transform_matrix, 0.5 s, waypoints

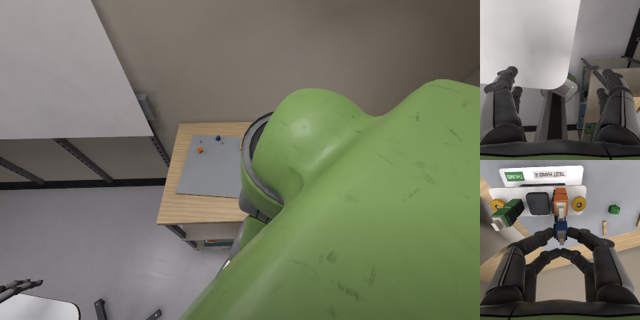R 139 -594 185, 4 -25 -97, 99 16 0, 16, tips 18 -15 147, 18 17 146, -18 6 143, -18 -5 143. L 515 322 202, 0 0 -100, 52 -85 0, 126, tips 18 74 147, 18 -74 147, -18 -74 147, -18 74 147. Base. Head -56 55. Camera 72 -61 800, 32 -47 -82, -83 -56 0
right matrix: -0.154 0.987 0.042 0.139 0.954 0.160 -0.255 -0.594 -0.258 0.001 -0.966 0.185; gripper: 0.016; thumb: 0.018 -0.015 0.147; index: 0.018 0.017 0.146; middle: -0.018 0.006 0.143; ring: -0.018 -0.005 0.143
left matrix: 0.855 0.519 0.004 0.515 0.519 -0.855 0.000 0.322 0.003 0.002 -1.000 0.202; gripper: 0.126; thumb: 0.018 0.074 0.147; index: 0.018 -0.074 0.147; middle: -0.018 -0.074 0.147; ring: -0.018 0.074 0.147
base: 0.000 0.000 0.000
head: -0.978 0.961

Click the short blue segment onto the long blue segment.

right matrix: -0.153 0.987 0.042 0.139 0.954 0.158 -0.254 -0.592 -0.258 0.001 -0.966 0.170; gripper: 0.000; thumb: 0.018 0.004 0.138; index: 0.018 -0.009 0.135; middle: -0.018 -0.007 0.136; ring: -0.018 0.008 0.136
left matrix: 0.855 0.519 0.003 0.515 0.519 -0.855 -0.001 0.323 0.002 0.003 -1.000 0.201
